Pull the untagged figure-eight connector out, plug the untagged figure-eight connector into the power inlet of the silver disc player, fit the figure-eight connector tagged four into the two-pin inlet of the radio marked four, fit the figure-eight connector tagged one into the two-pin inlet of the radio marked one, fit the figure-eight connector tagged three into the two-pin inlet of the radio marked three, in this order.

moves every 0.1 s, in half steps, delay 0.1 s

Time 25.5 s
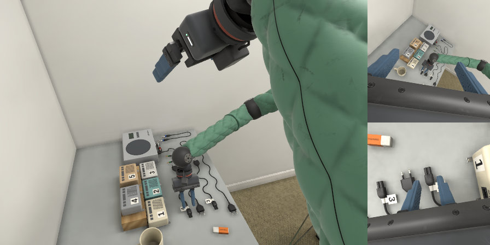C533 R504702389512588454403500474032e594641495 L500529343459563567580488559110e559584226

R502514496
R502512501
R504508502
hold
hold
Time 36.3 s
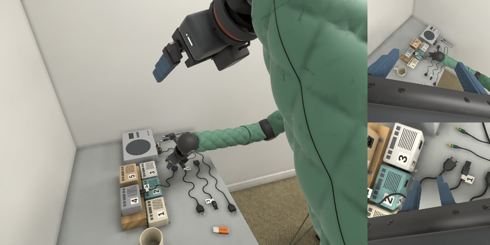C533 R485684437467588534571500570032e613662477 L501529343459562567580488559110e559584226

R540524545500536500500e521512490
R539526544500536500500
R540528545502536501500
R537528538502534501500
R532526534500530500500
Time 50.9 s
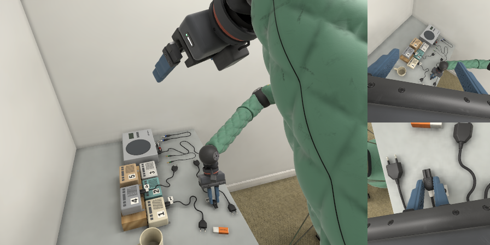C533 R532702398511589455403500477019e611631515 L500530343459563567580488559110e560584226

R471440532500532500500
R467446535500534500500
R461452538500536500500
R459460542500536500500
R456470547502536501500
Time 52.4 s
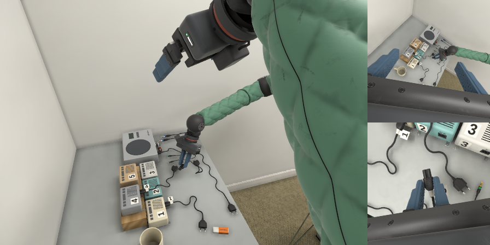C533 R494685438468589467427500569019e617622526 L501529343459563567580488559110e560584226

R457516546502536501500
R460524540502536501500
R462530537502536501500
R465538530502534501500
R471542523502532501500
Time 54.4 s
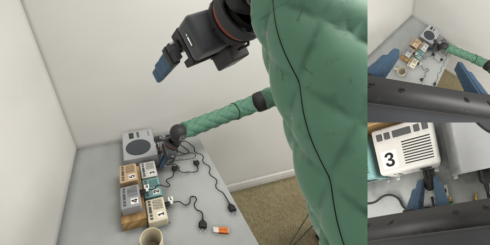C533 R467701452455589489473498596019e607636509 L501529343459563567580488559110e560584226

R489496495
R486496493
R481498493501500503500
R478498491500500504500
R478496491
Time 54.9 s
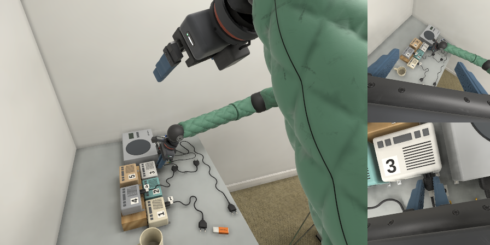C533 R464701451456589489473498596019e605637507 L501529343459563567580488559110e560584226

R479496492
L499498497
R488496496
hold
L504498497
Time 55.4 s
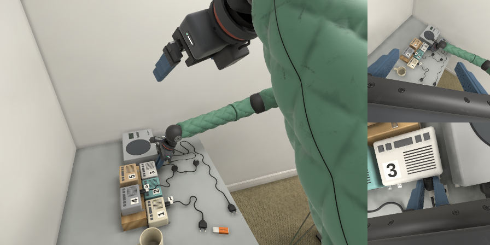C533 R463701451456589489473498596019e603637506 L501529343459563567580488559110e560584226

R495496497
R503496499500500504500
hold
L506496496
R502496496
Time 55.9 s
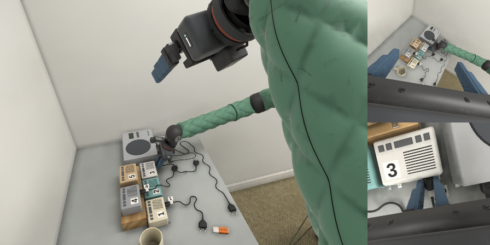C533 R463701451455589489473498596019e604637507 L500530343459563567580488559110e560584226

R502496496499500502500
L504496497
R502496496499500502513
hold
R499496497
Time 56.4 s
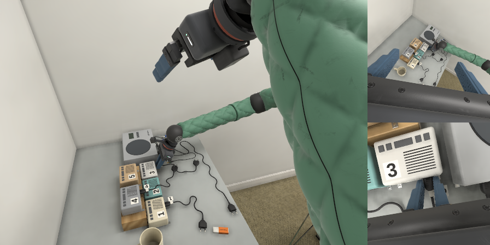C533 R463701451455589489473498596019e604637507 L500529343459563567580488559110e560584226

hold
hold
hold
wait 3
R506480501
R513462502
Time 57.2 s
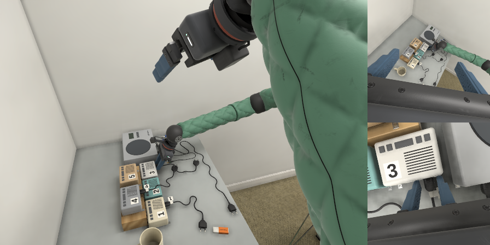C533 R463701451455588489473499596032e605637507 L500529343459563567580488559110e560584226

R521444504 L505496498
R531434504
R547428510
R556428512
R562434515e527462545
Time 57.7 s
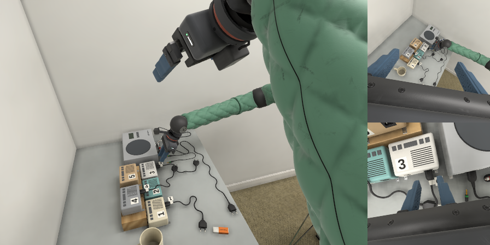C533 R471685453454588489473498596032e611629518 L501529343459563567580488559110e560584226

R568440516
R564446516
R554452513
R540464509
R527476504 L502498496
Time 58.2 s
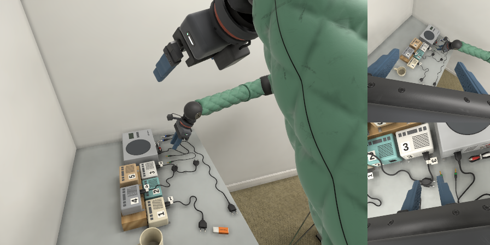C533 R487670458454588489473498596032e621618530 L501529343459563567580488559110e560584226

R513486500
hold
hold
hold
hold
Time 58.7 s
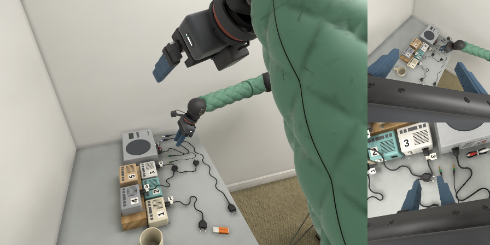C533 R489668458455588489473498596032e622617531 L500530343460563567580488559110e560584226

hold
hold
R503496499
hold
hold
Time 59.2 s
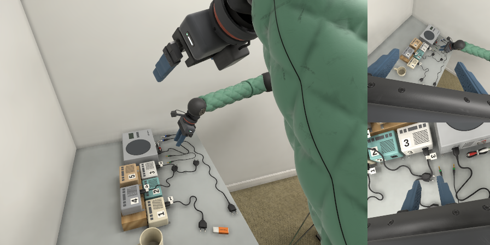C533 R489668459455588489473498596032e622616531 L501529343459563567580488559110e560584226

hold
hold
hold
hold
hold
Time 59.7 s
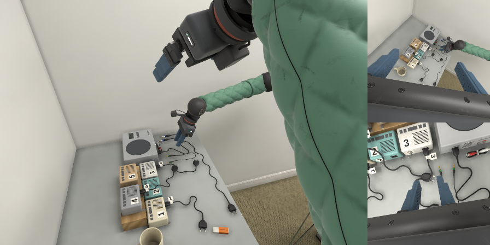C533 R489668459455588489473498596032e622616531 L501529343459563567580488559110e560584226

done
